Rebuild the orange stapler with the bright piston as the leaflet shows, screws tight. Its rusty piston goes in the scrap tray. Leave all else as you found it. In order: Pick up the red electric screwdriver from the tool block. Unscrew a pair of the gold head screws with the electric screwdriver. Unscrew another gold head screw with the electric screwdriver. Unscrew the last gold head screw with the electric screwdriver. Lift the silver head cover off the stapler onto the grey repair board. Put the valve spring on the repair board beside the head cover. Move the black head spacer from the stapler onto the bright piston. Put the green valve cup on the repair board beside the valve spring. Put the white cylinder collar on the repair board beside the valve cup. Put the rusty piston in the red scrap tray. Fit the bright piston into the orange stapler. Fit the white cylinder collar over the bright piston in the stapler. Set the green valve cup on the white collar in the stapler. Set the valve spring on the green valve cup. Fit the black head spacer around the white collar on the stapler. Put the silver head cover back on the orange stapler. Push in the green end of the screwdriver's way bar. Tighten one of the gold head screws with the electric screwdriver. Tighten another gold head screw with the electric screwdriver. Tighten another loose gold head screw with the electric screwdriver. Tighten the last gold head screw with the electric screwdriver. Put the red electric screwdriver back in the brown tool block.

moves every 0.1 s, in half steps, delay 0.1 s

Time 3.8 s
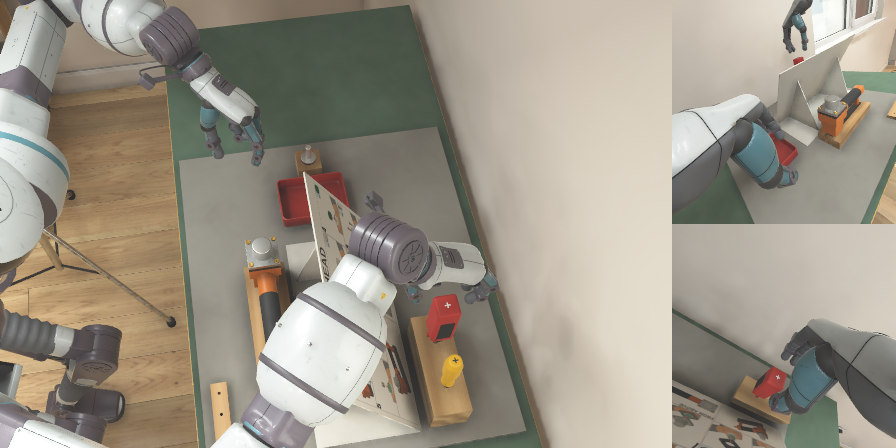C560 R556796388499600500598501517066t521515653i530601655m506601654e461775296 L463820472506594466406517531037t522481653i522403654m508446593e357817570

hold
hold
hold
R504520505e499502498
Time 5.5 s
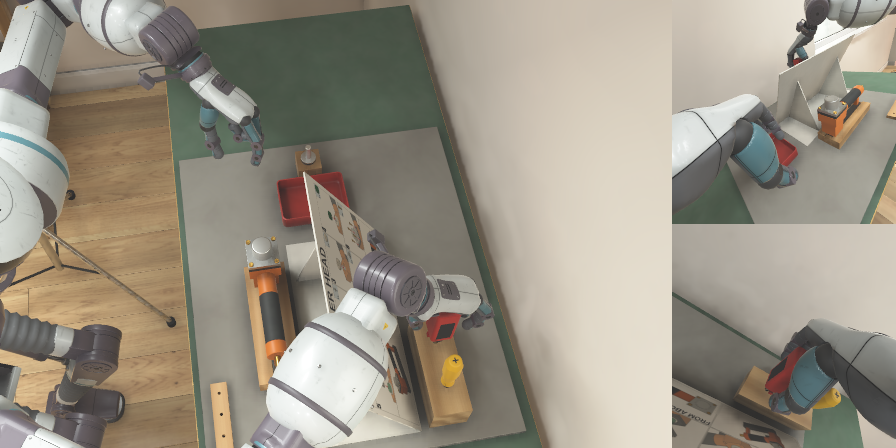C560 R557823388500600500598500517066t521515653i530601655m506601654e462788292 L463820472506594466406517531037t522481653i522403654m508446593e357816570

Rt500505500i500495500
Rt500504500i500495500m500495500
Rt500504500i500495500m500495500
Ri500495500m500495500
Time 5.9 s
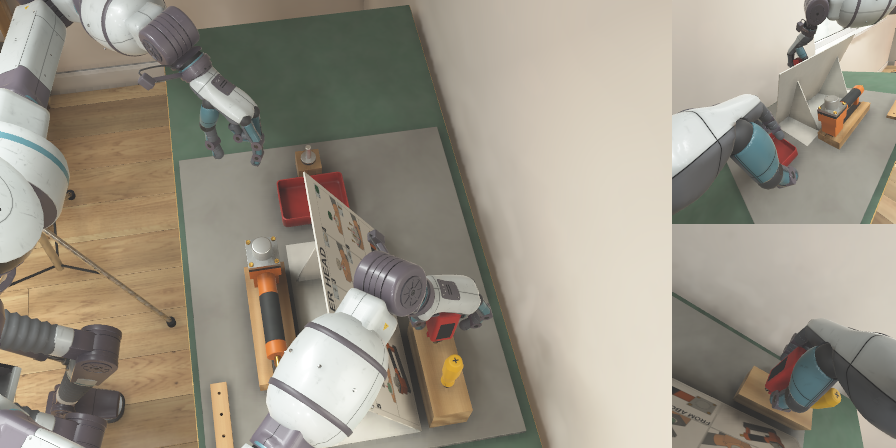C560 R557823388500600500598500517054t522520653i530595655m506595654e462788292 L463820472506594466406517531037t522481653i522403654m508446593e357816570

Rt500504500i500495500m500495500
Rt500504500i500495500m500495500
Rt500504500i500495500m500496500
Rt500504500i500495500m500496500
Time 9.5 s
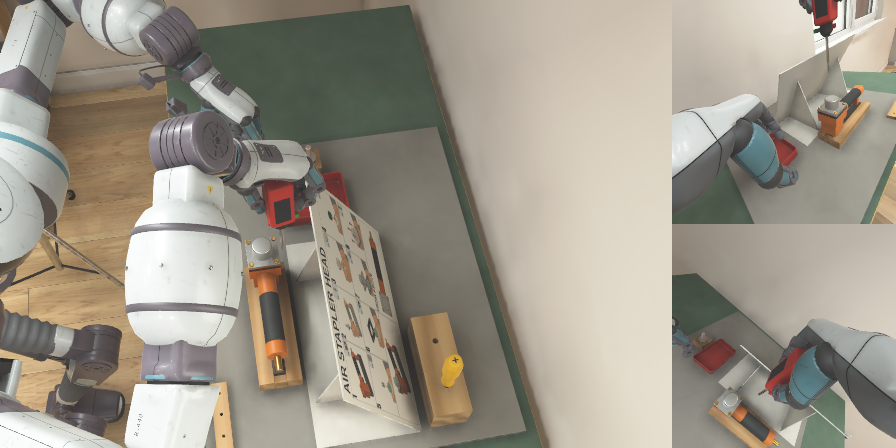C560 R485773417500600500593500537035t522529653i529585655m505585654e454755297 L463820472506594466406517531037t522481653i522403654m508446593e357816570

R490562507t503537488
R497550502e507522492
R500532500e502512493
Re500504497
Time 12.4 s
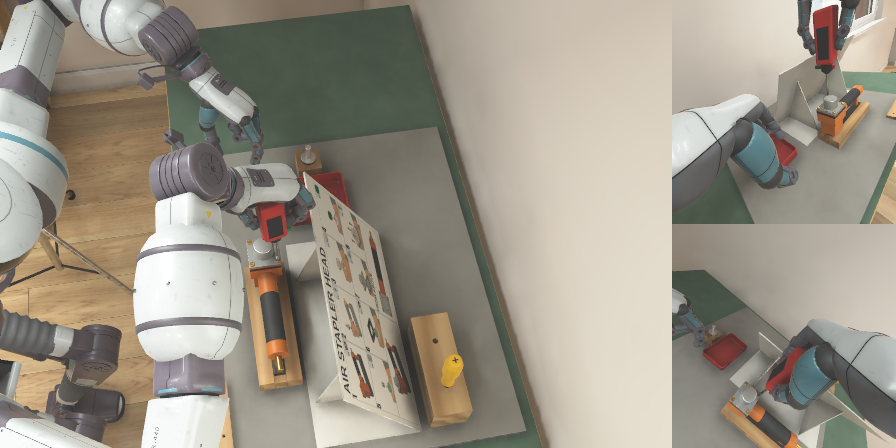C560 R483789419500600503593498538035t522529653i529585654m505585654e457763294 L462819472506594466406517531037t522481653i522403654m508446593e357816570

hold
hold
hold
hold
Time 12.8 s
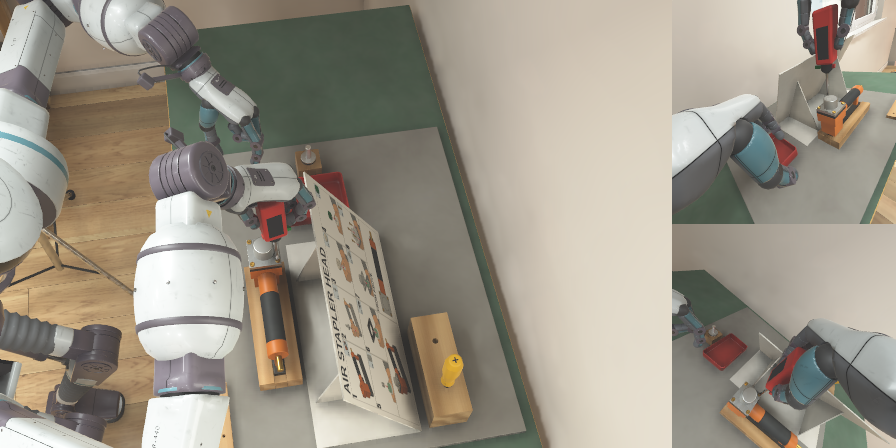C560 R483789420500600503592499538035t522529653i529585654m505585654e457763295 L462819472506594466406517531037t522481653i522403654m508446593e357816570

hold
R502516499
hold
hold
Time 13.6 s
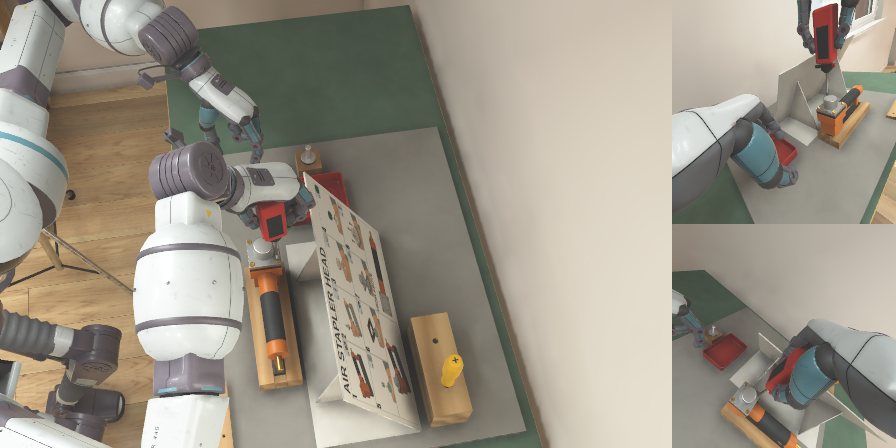C560 R483788419500600503592499538035t522529653i529585654m505585654e457763295 L462819472506594466406517531037t522481653i522403654m508446593e357816570

hold
hold
hold
R500516500
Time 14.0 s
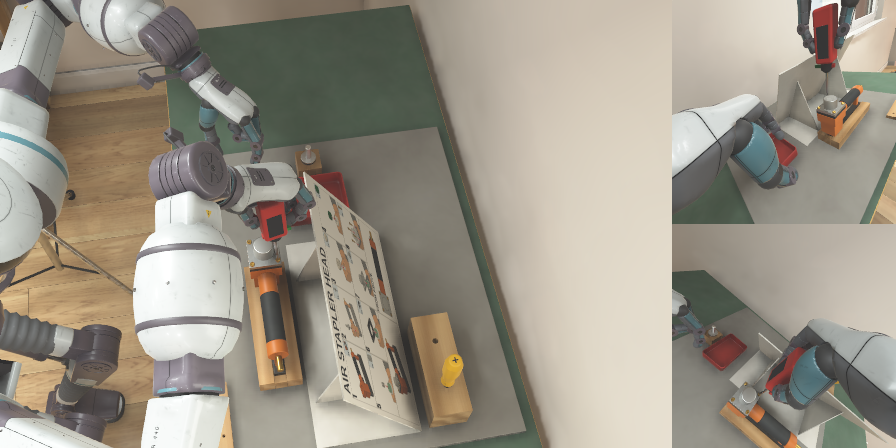C560 R483788420500600503592498538035t522529653i529585654m505585654e457763295 L462819472506594466406517531037t522481653i522403654m508446593e357816570

hold
hold
hold
hold
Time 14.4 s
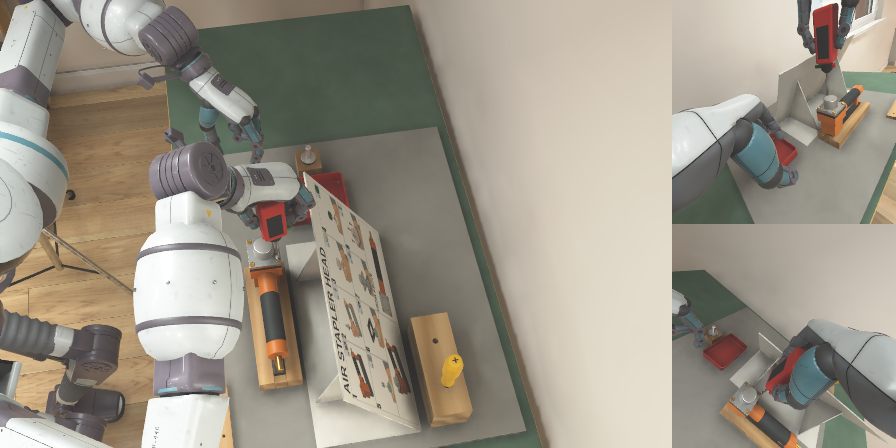C560 R483788420500600503592499538035t522529653i529585654m505585654e457763295 L462820472506594466406517531037t522481653i522403654m508446593e357816570

hold
R503512500
R502498499
R501482502
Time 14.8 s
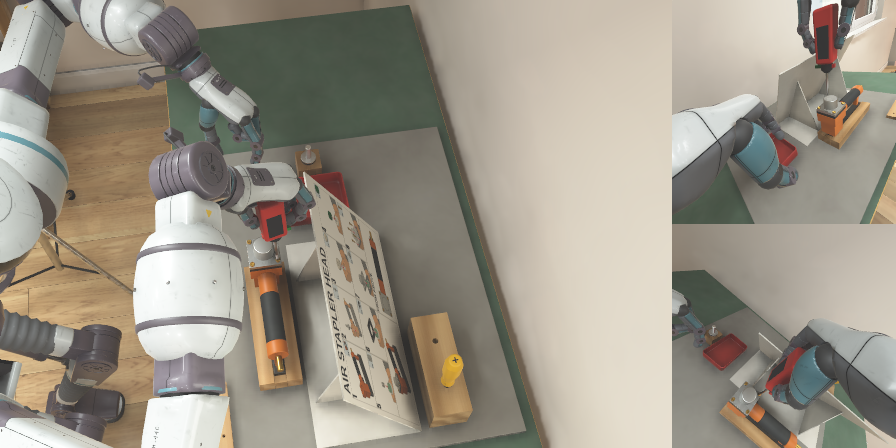C560 R483788420500600503592499538035t522529653i529585654m505585654e457762295 L462820472506594466406517531037t522481653i522403654m508446593e357816570

R502474513e498478514
R502474526
R497488540
R493500548
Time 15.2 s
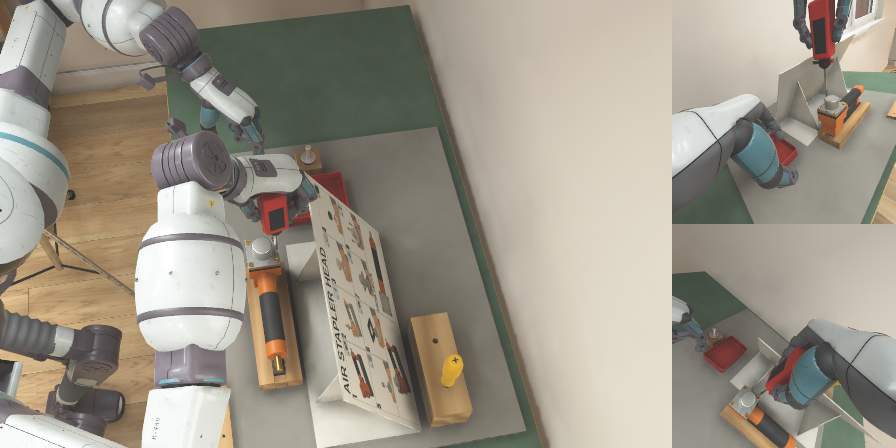C560 R484784423499600502592500538035t521529653i529585654m505585654e458759300 L463819472506594466406517531037t522481653i522403654m508446593e357816570

R490510540
R487512530
R491508514
hold
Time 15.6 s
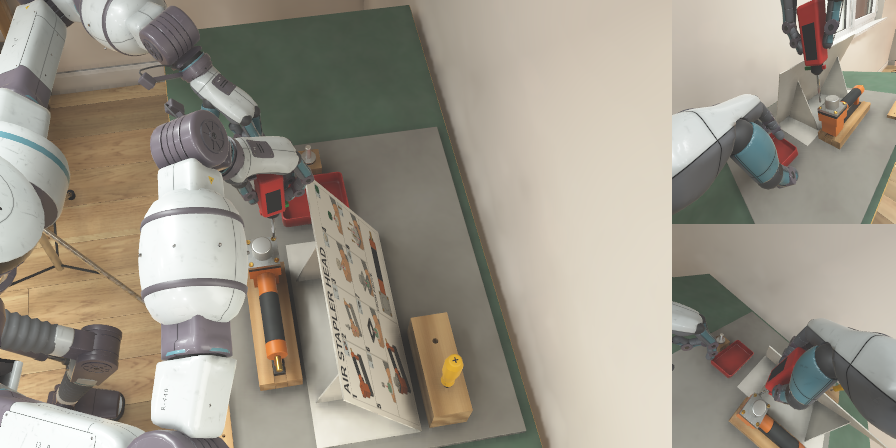C560 R482786431499600502592500538035t522529653i529585654m505585654e460758306 L463820472506594466406517531037t522481653i522403654m508446593e357816570

R499498498
hold
hold
R500504500
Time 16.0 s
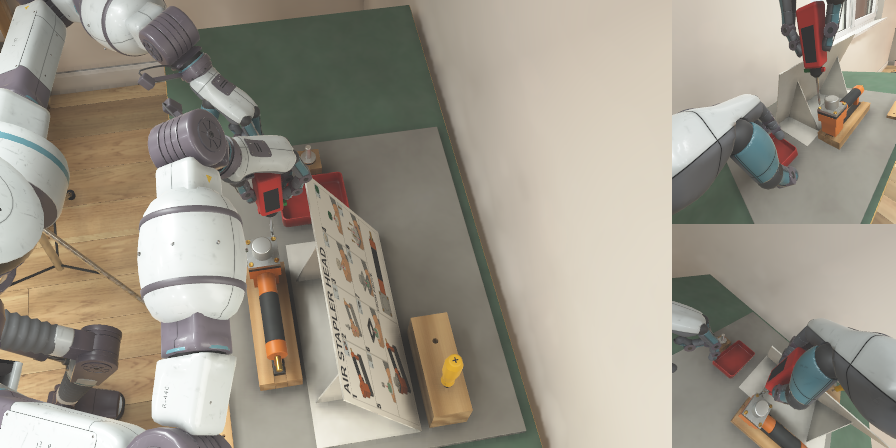C560 R481786431499600502592500538035t522529653i529585654m505585654e460758306 L463820472506594466406517531037t522481653i522403654m508446593e357816570

R499508498
R499508498500502500500
R499504498
R500504500
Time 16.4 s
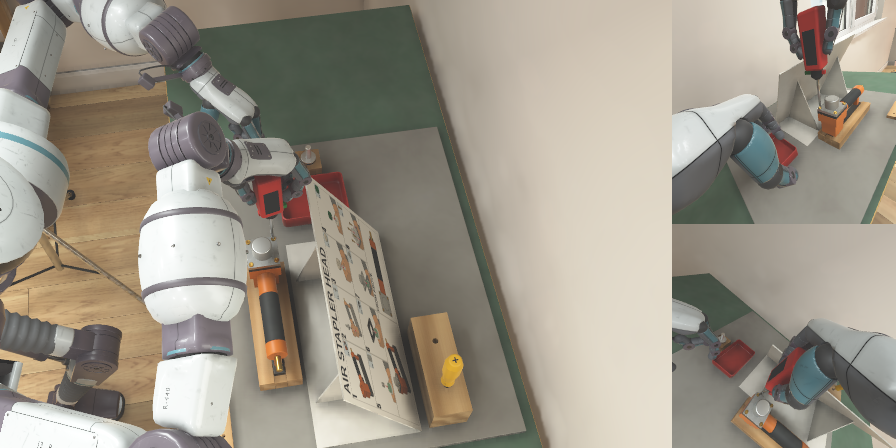C560 R481788431499600502593500537035t522529653i529585654m505585654e460759306 L463820472506594466406517531037t522481653i522403654m508446593e357816570

R500506500
R500508500
R500510500
R500514500
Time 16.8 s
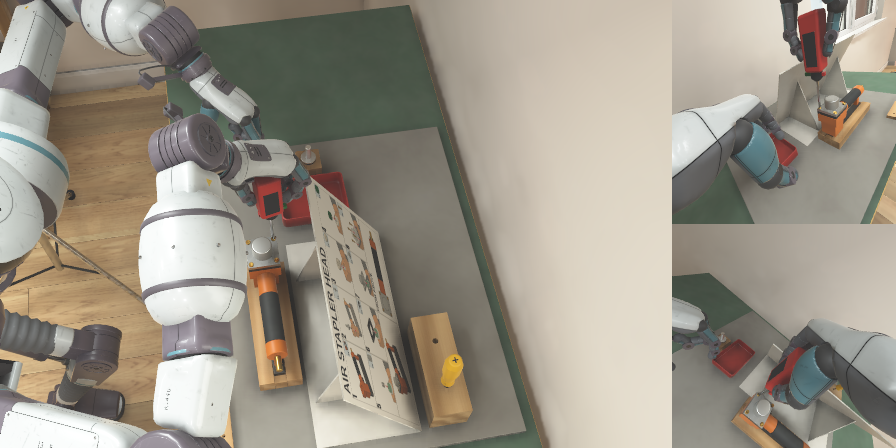C560 R481789431500600503593499537035t522529653i529585654m505585654e460760306 L462819472506594466406517531037t522481653i522403654m508446593e357816570

R502518499
R502518499
hold
hold
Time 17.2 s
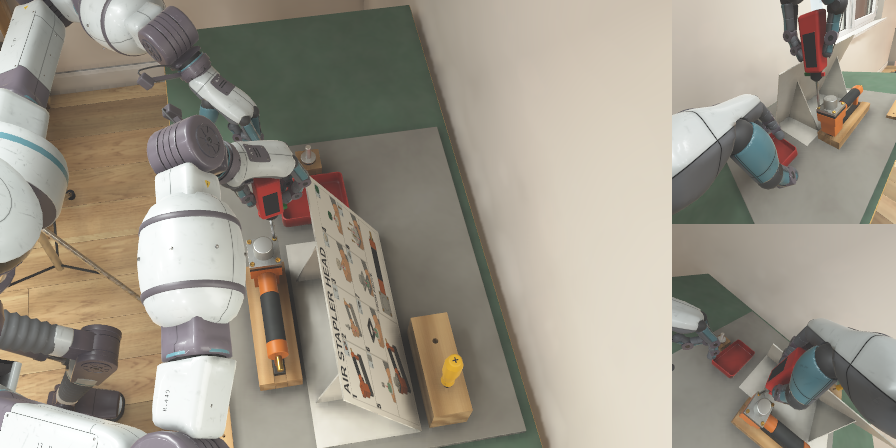C560 R481789431500600503593499537035t522529653i529584654m505585654e460760305 L462819472506594466406517531037t522481653i522403654m508446593e357816570

hold
hold
hold
hold
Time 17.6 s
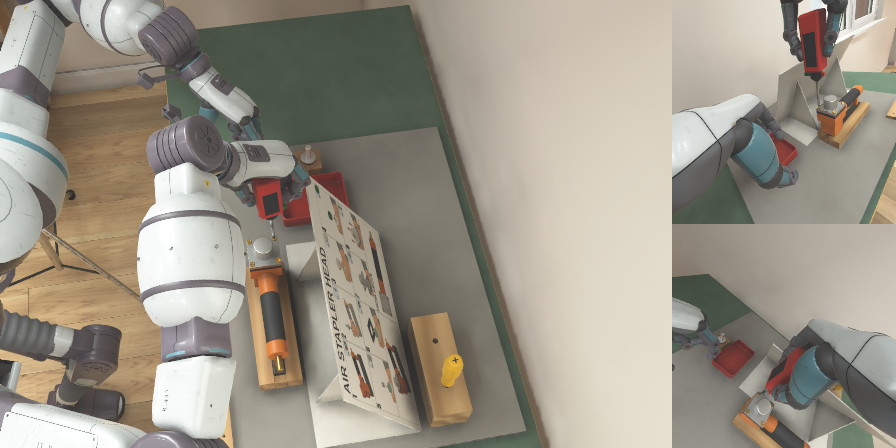C560 R481789431500600503593499537035t522529653i529584654m505585654e460760305 L462819472506594466406517531037t522481653i522403654m508446593e357816570

hold
hold
R503518500
R503516500
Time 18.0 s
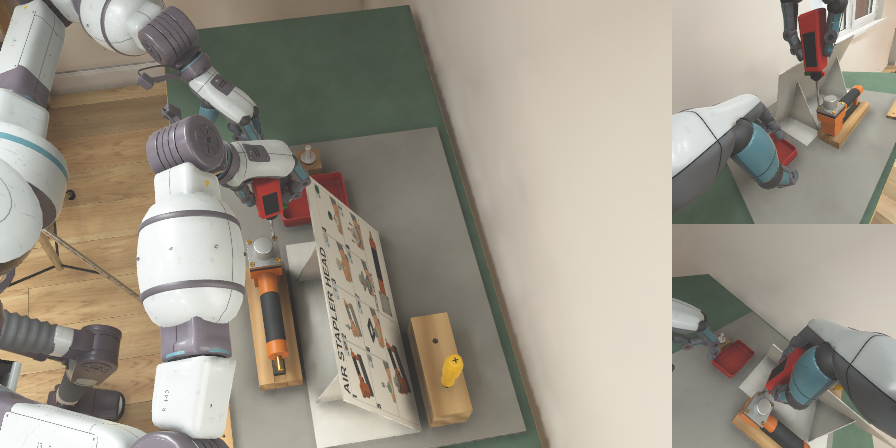C560 R481789431500600503593499537035t522529653i529584654m505585654e460760305 L462819472506594466406517531037t522481653i522403654m508446593e357816570

Re500500500
hold
hold
hold
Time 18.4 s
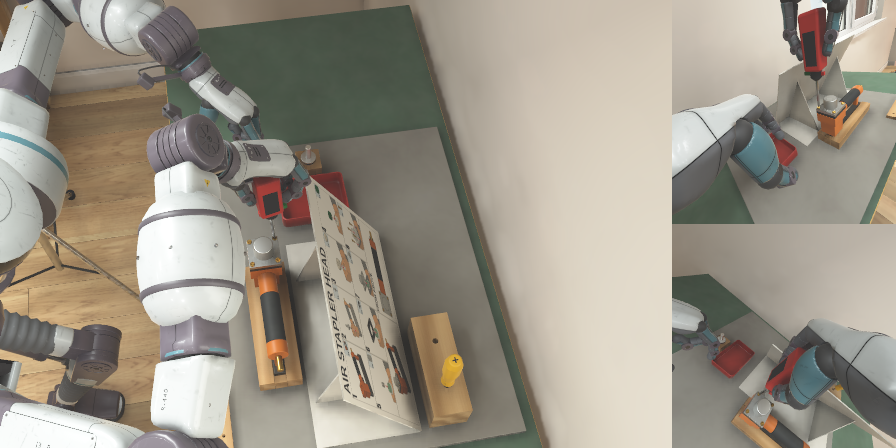C560 R481789431500600503593499537035t522529653i529584654m505585654e460759305 L462819472506594466406517531037t522481653i522403654m508446593e357816570

hold
R501518502
hold
hold
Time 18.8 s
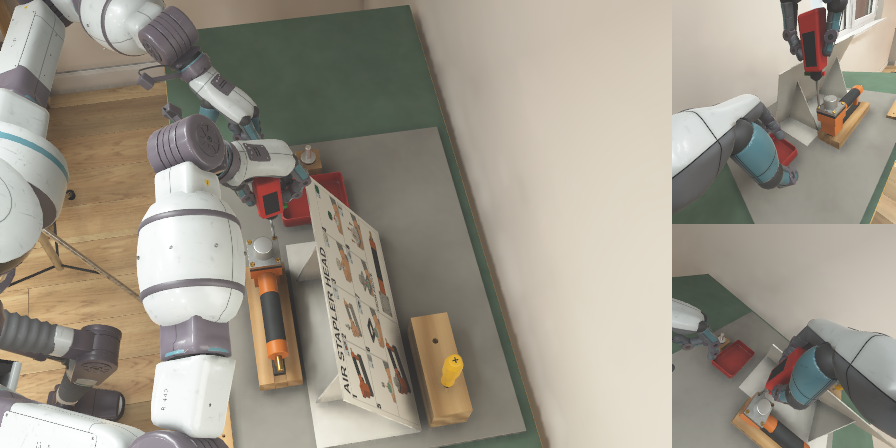C560 R481789431500600503593499537035t522529653i529584654m505585654e460759305 L462819472506594466406517531037t522481653i522403654m508446593e357816570

R502516499
hold
R503516500
hold
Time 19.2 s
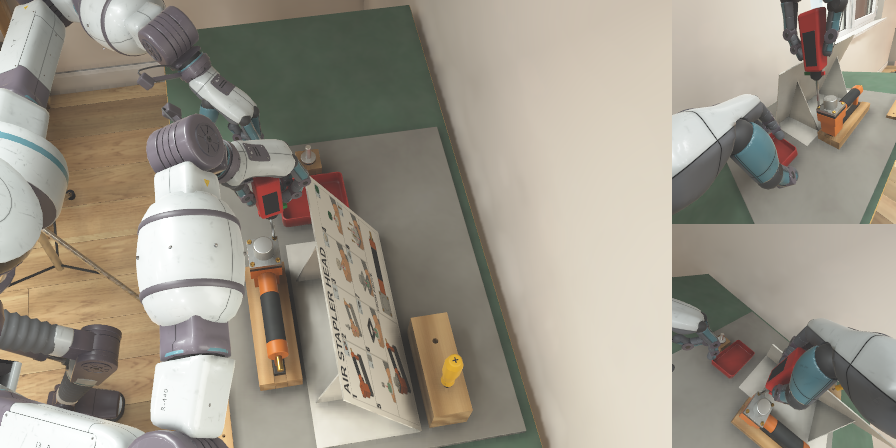C560 R481789431500600503593499537035t522529653i529584654m505585654e460759305 L462819472506594466406517531037t522481653i522403654m508446593e357816570

R501516502
hold
hold
R502516499
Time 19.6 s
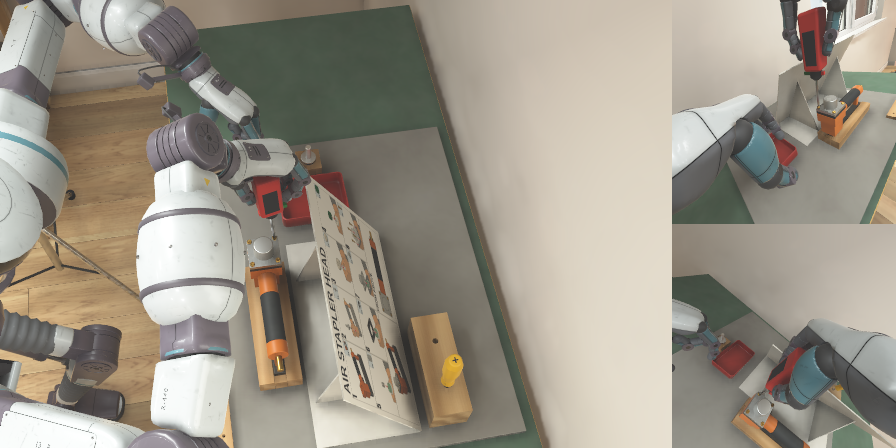C560 R481788431500600503593499537035t522529653i529584654m505585654e460759305 L462819472506594466406517531037t522481653i522403654m508446593e357816570

hold
hold
hold
hold
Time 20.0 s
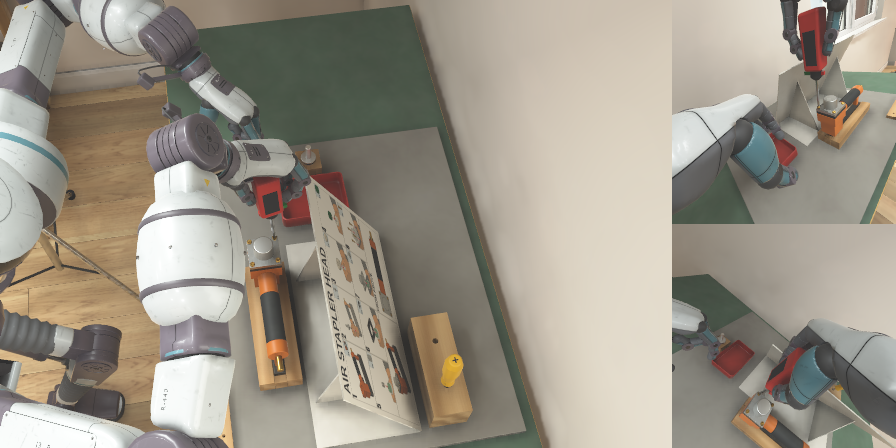C560 R481788431500600503593499537035t522529653i529584654m505585654e460759305 L462819472506594466406517531037t522481653i522403654m508446593e357816570

hold
R503512500
R501498502
R498484501
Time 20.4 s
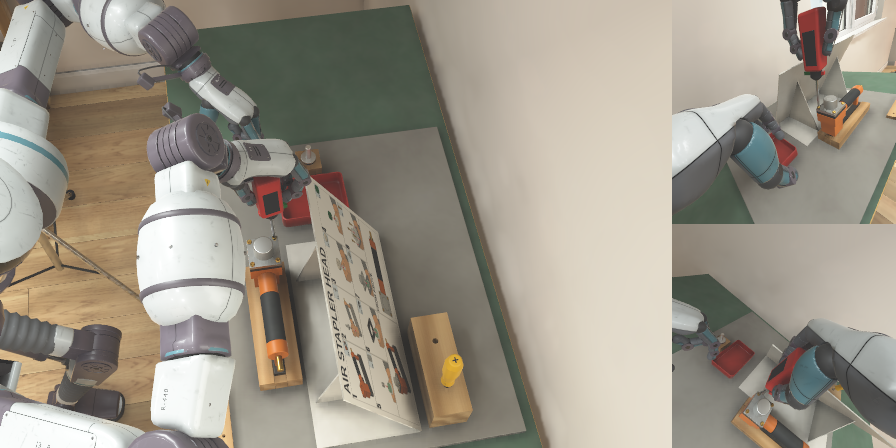C560 R481788431500600503593499537035t522529653i529584654m505585654e460759305 L462820472506594466406517531037t522481653i522403654m508446593e357816570

R490476503
R475474504
R459488499
R452500493e491486492
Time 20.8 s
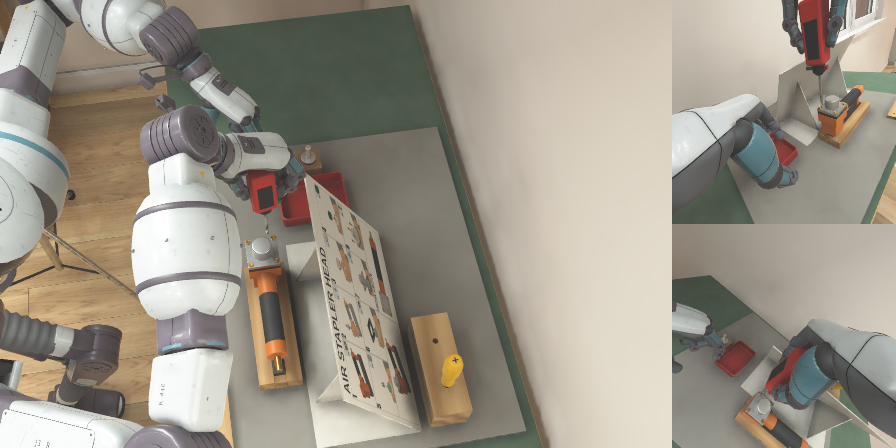C560 R476785431499600502593500537035t521529653i529585654m505585654e459756306 L463820472506594466406517531037t522481653i522403654m508446593e357816570

R459508489e492492486
R470510487e495500484
R486508491e497502490
hold
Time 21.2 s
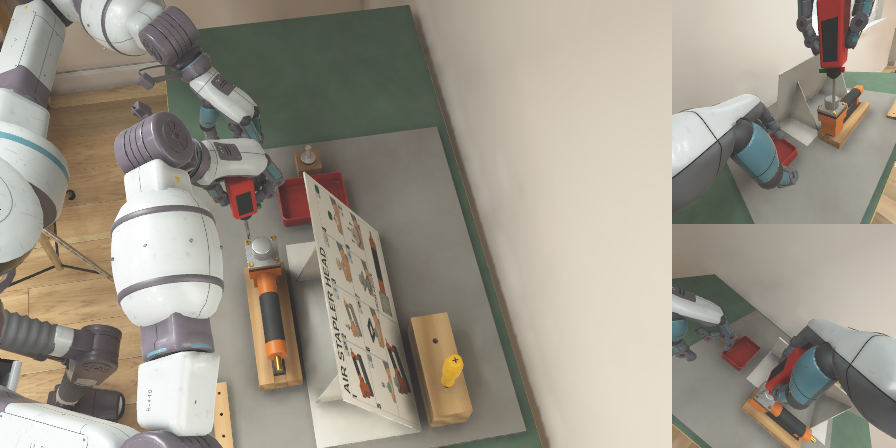C560 R470787429500600503593499537035t521529653i529585654m505585654e458755304 L463820472506594466406517531037t522481653i522403654m508446593e357816570

hold
R498498501
hold
hold
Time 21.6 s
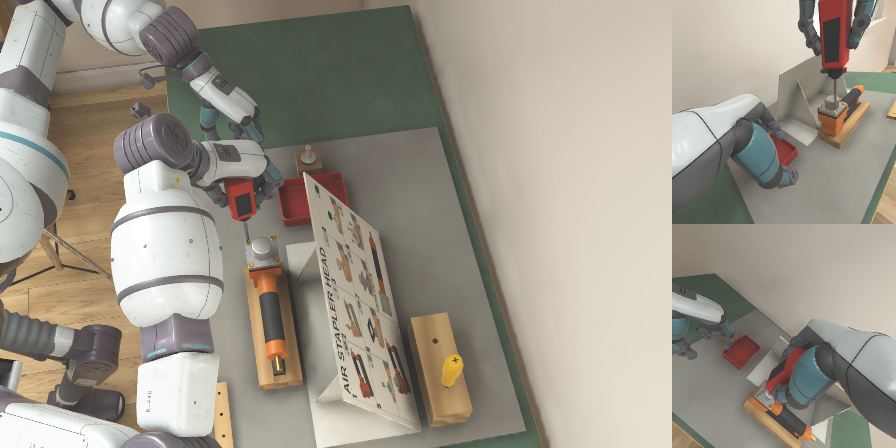C560 R470787429499600502593500537035t521529653i529585654m505585654e458755304 L463820472506594466406517531037t522481653i522403654m508446593e357816570

R500504500
R500508503500498500500
R500508503
R500504500
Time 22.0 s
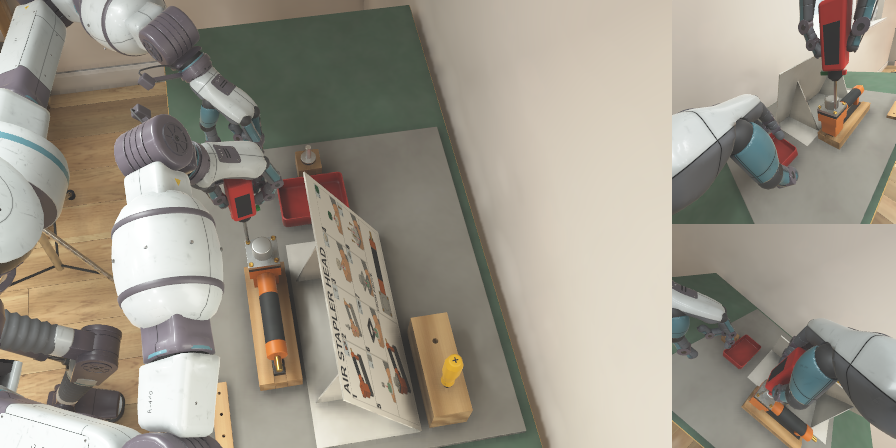C560 R470788429499600502592500538035t521529653i529585654m505585654e458756304 L463820472506594466406517531037t522481653i522403654m508446593e357816570

R500504500
R500506500
R500508500
R500510500
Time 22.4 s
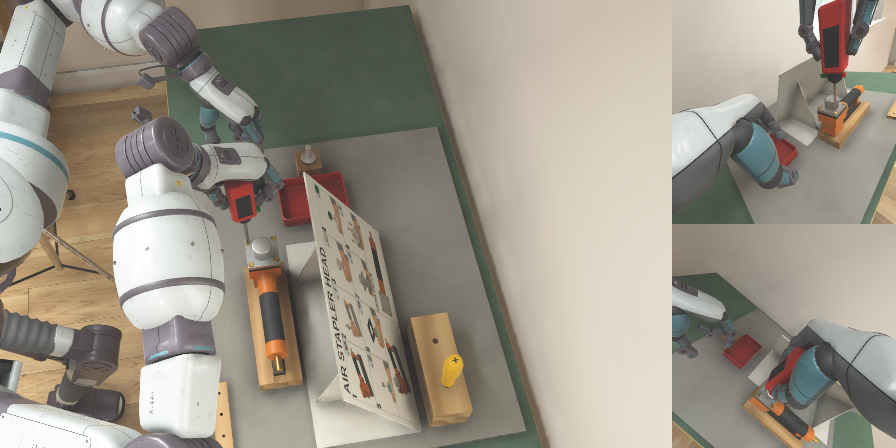C560 R470789429499600503592500538035t521529653i529585654m505585654e459757304 L463820472506594466406517531037t522481653i522403654m508446593e357816570

R500514500
R500518500
R502520499
hold
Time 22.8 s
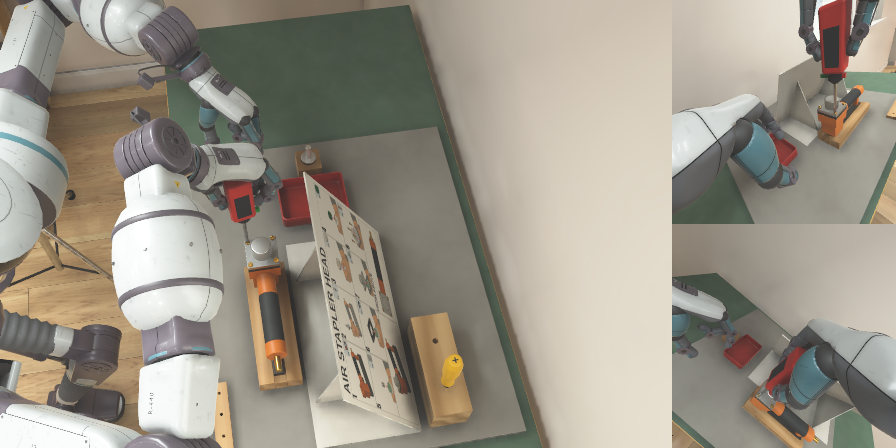C560 R469789429500600503592499538035t522529653i529584654m505585654e459757304 L462819472506594466406517531037t522481653i522403654m508446593e357816570

hold
hold
hold
hold
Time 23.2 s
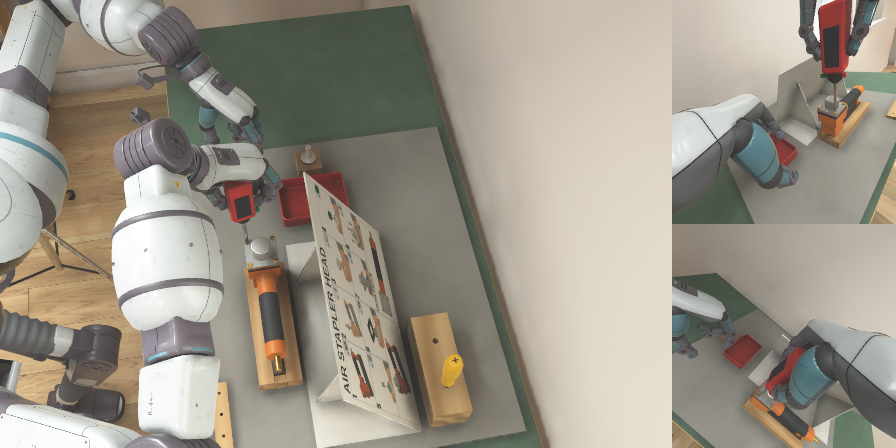C560 R469789429500600503592499538035t522529653i529585654m505585654e459757304 L462819472506594466406517531037t522481653i522403654m508446593e357816570

R503520500
hold
hold
R503518500
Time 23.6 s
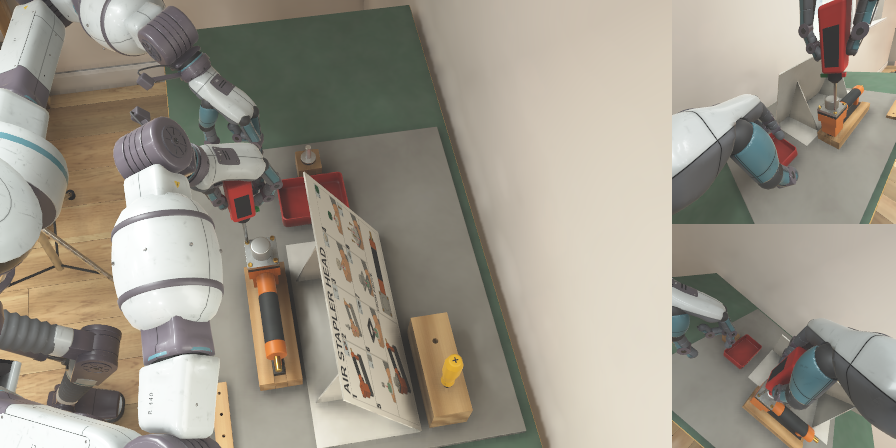C560 R469789429500600503592499538035t522529653i529584654m505585654e459757304 L462819472506594466406517531037t522481653i522403654m508446593e357816570

hold
R503518500
hold
R502518499
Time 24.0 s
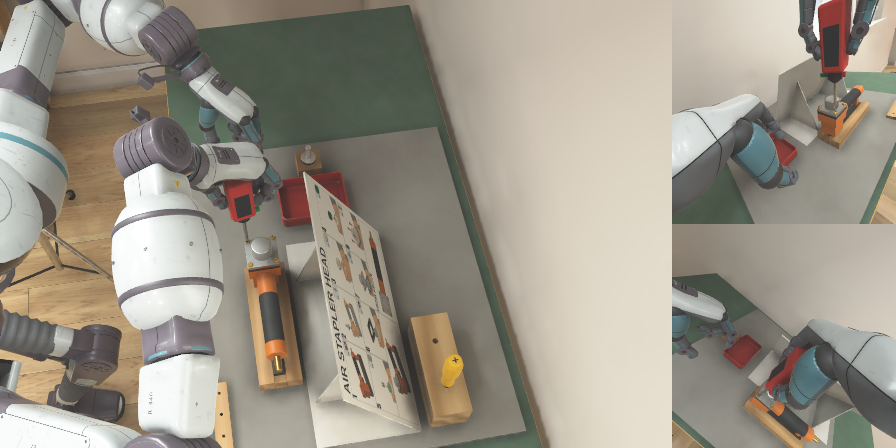C560 R469789429500600503592499538035t522529653i529584654m505585654e459757304 L462819472506594466406517531037t522481653i522403654m508446593e357816570

hold
R503518500
hold
hold
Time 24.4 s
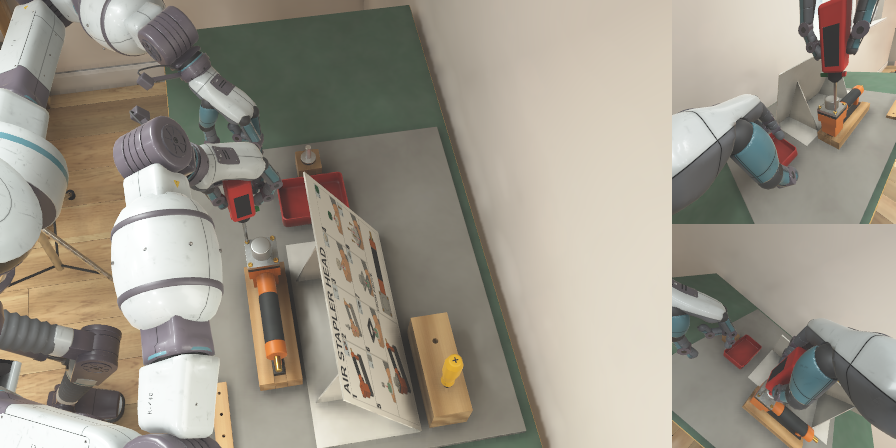C560 R469788429500600503592499538035t522529653i529584654m505585654e459757304 L462819472506594466406517531037t522481653i522403654m508446593e357816570

hold
R503518500
hold
hold
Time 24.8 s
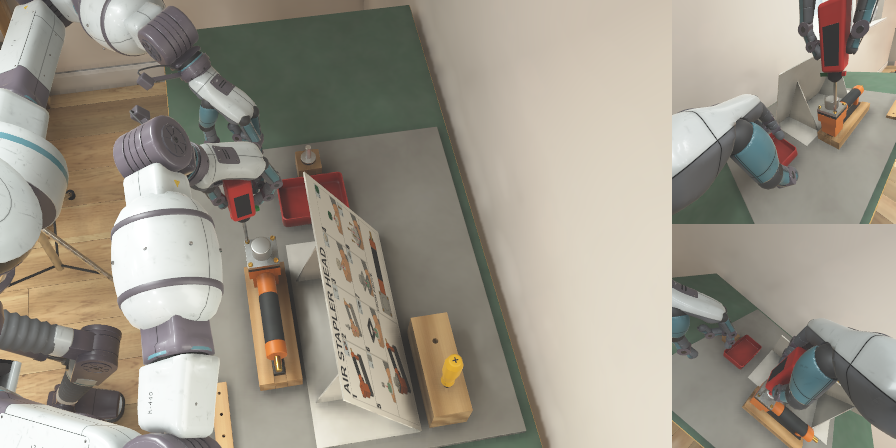C560 R469788429500600503593499538035t522529653i529584654m505585654e459757304 L462819472506594466406517531037t522481653i522403654m508446593e357816570

R502518499
hold
hold
hold
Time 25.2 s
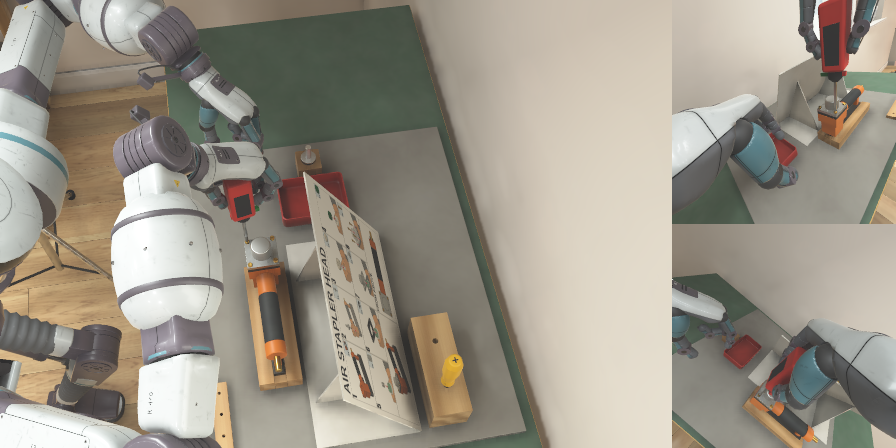C560 R469788429499600503592499538035t522529653i529584654m505585654e459757304 L462819472506594466406517531037t522481653i522403654m508446593e357816570

hold
R503516500
hold
hold
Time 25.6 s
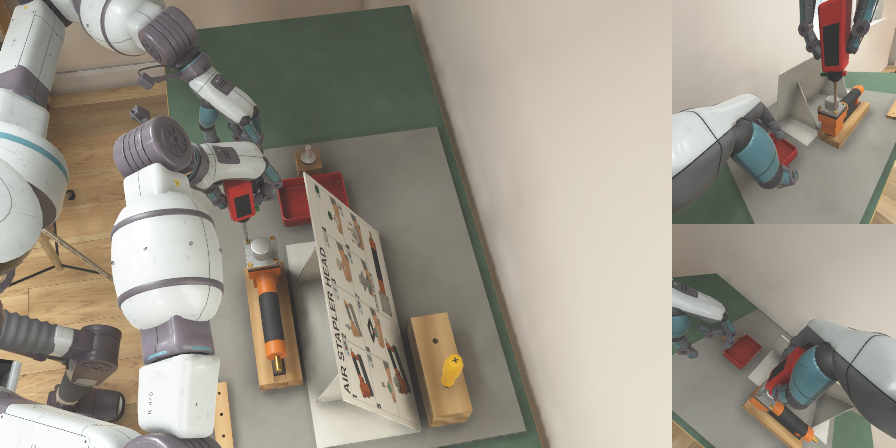C560 R469788429499600503592499538035t522529653i529585654m505585654e459757304 L462819472506594466406517531037t522481653i522403654m508446593e357816570

R503514500
R502500499
R500486497
R499478488
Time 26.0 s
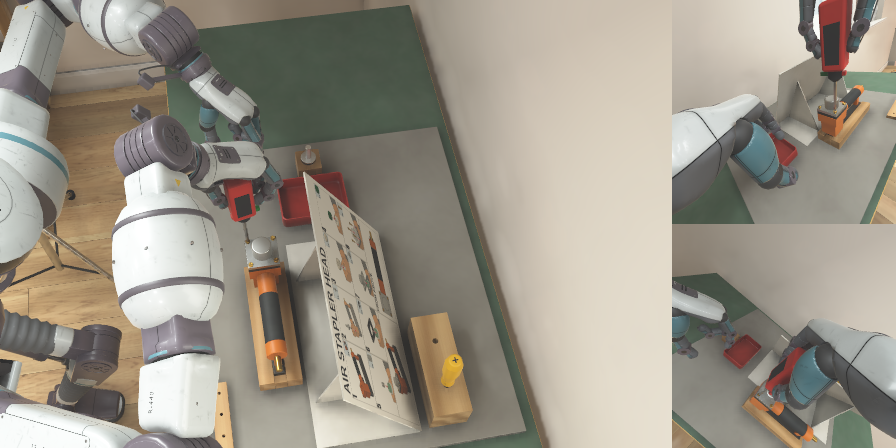C560 R470788429499600502592500538035t522529653i529585654m505585654e458757304 L463820472506594466406517531037t522481653i522403654m508446593e357816570

R496476475
R497488460e484500462
R504500452e482508453
R513508458e486514458
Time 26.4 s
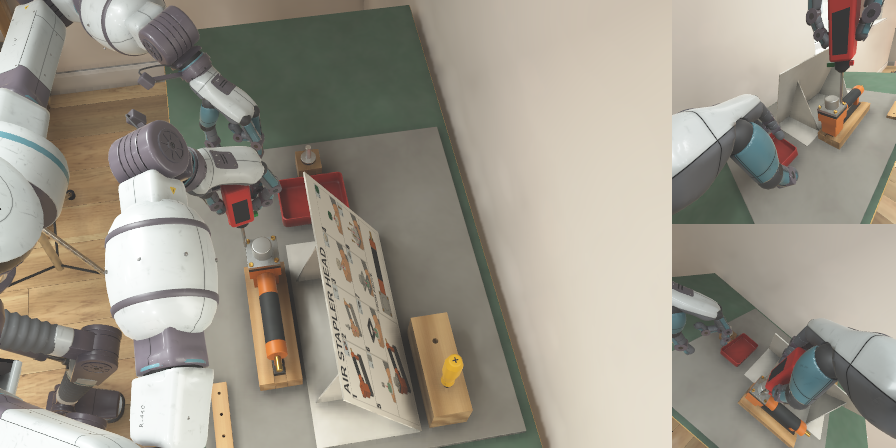C560 R470785422500600503592499538035t521529653i529585654m505585654e455757297 L462819472506594466406517531037t522481653i522403654m508446593e357816570

R515512471
R509508486
hold
hold
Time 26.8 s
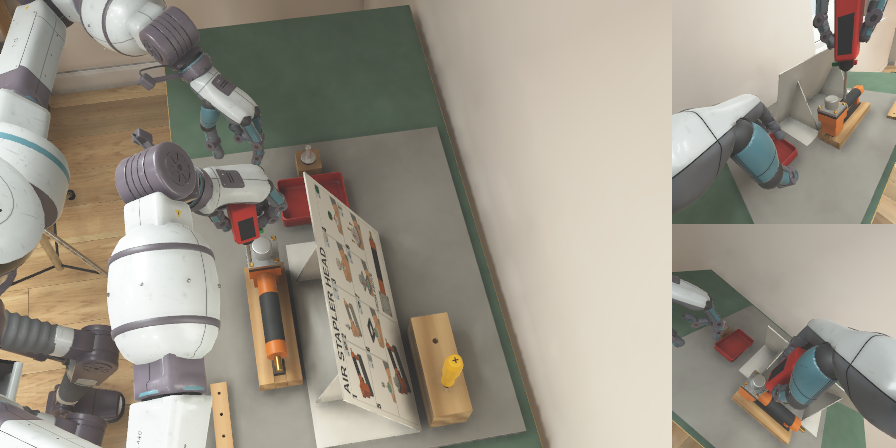C560 R472787417499600503592500538035t521529653i529585654m505585654e454759293 L463820472506594466406517531037t522481653i522403654m508446593e357816570

R500498500
hold
R500502500
R500506500500502500500
R500506500
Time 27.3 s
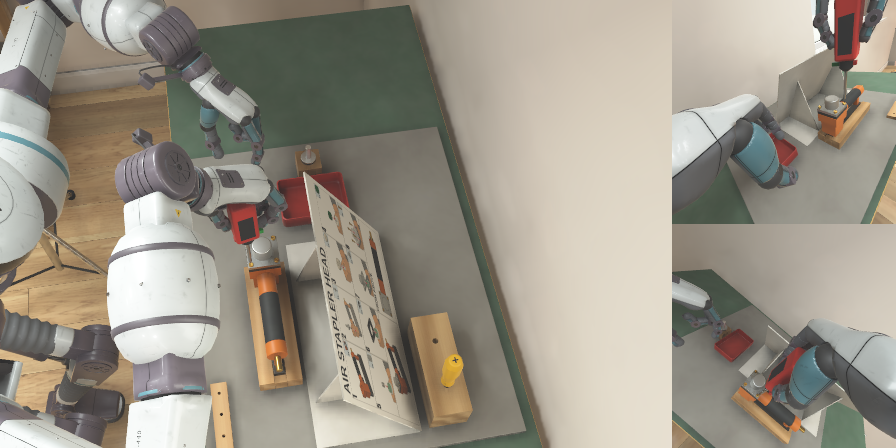C560 R472787417499600503592500538035t521529653i529585654m505585654e454759293 L463820472506594466406517531037t522481653i522403654m508446593e357816570

R500504500
R500504500
R500506500
R500508500
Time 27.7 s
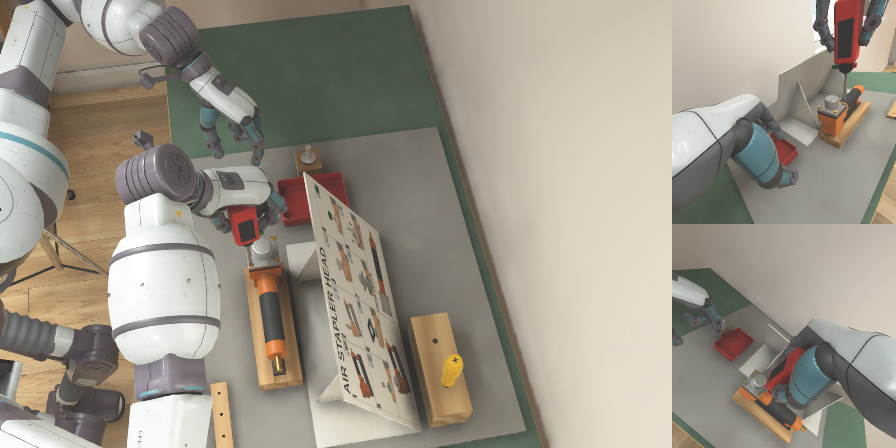C560 R472789417499600502593500537035t521529653i529585654m505585654e455760293 L463820472506594466406517531037t522481653i522403654m508446593e357816570

R500510500
R500514500
R500518500
hold
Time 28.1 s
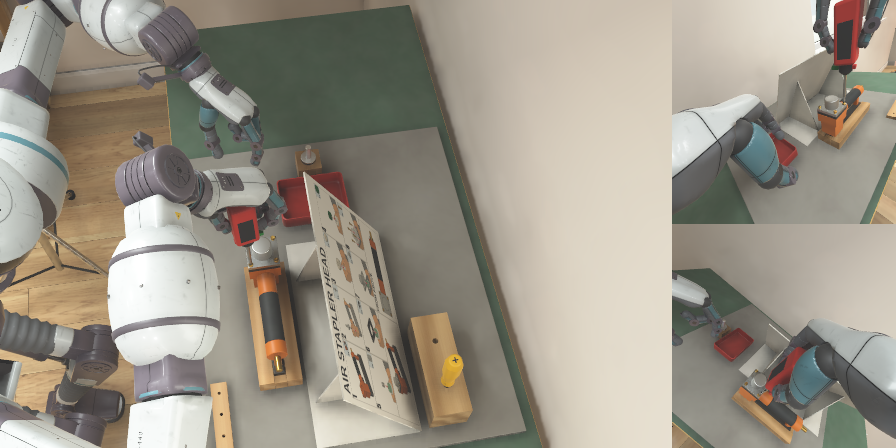C560 R472789418500600503593499537035t522529653i529585654m505585654e455760292 L462819472506594466406517531037t522481653i522403654m508446593e357816570

R503518500
hold
hold
hold
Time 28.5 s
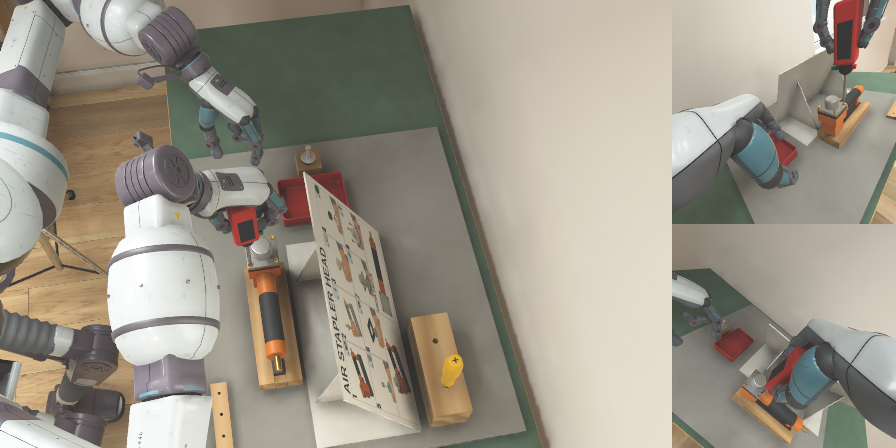C560 R472789418500600503593499537035t522529653i529584654m505585654e455761293 L462819472506594466406517531037t522481653i522403654m508446593e357816570

hold
hold
hold
hold
